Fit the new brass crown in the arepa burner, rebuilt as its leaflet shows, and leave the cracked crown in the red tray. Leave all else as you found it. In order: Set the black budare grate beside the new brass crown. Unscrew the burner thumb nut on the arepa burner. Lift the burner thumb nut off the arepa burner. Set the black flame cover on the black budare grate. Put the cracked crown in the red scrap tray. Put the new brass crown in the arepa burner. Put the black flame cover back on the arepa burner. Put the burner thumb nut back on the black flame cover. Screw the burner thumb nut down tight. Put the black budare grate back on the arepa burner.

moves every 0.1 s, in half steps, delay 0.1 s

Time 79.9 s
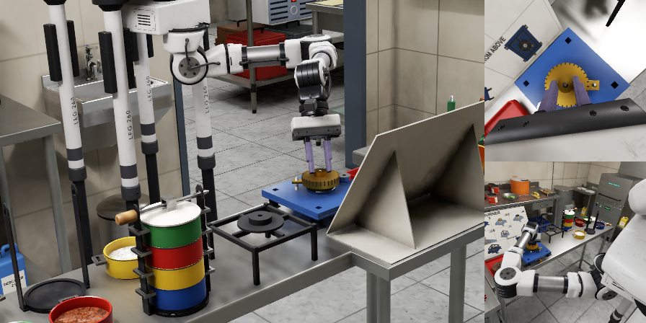C519 R536665693503587450400501495029e548619813

R500510500
R500510500
R500508500
hold
hold
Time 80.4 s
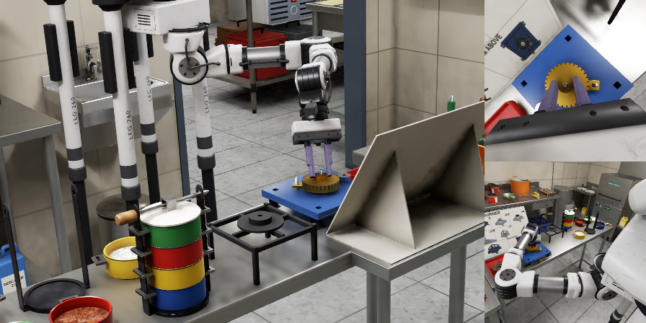C519 R536667693503586450400500495029e548620813

R498502501502500499519
R498500501
hold
R500498500500500500500
hold
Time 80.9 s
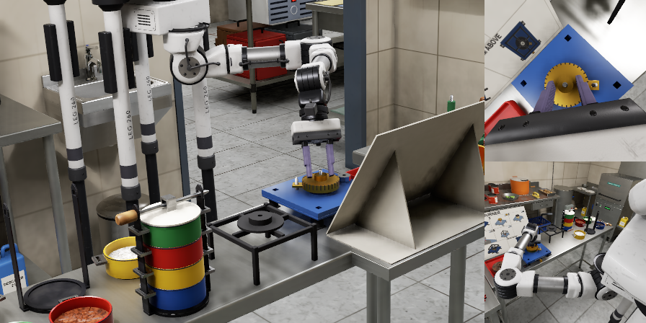C519 R536667693503587450400501494047e548620813

hold
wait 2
R500484500
R500466500500500500503
R497452497
R493448490500498500505
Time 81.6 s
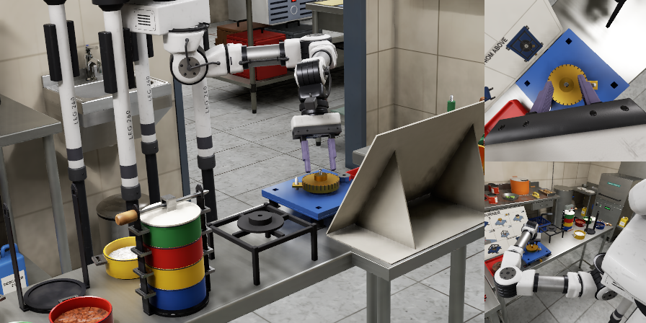C519 R536663693503587450400501494048e548618813

R483450473500496500500
R472458453498496501505
R459472431498496501500
R452486414499494498505
R446494406499494498500
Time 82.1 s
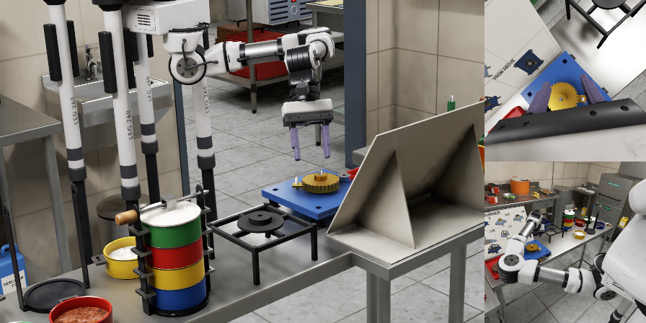C519 R529653682505586450400500491062e546611803

R443498405497494499505
R445498404498494501500
R443500405498494501500
R445500404497494499500
R445500404497492499500
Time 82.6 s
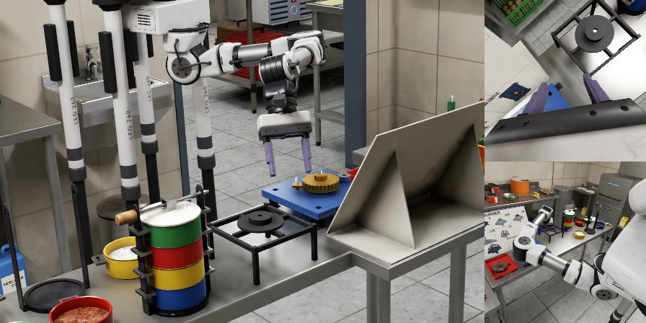C519 R515652658507586450401500486067e538609777

R445498404497492499500
R446500408497494499500
R451500419497496499500
R460500433498496501500
R473502451
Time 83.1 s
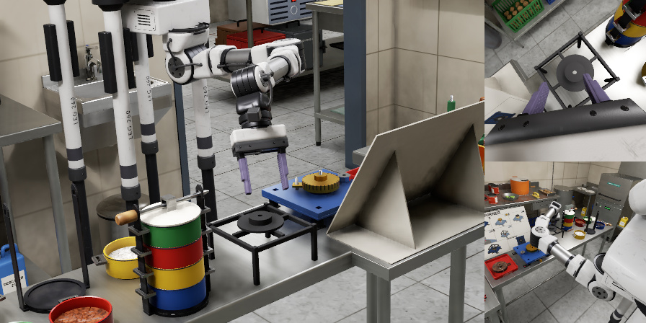C519 R501652635510585449402500480067e523609754

R483506468499498498500
R492506484499498498500
hold
hold
hold
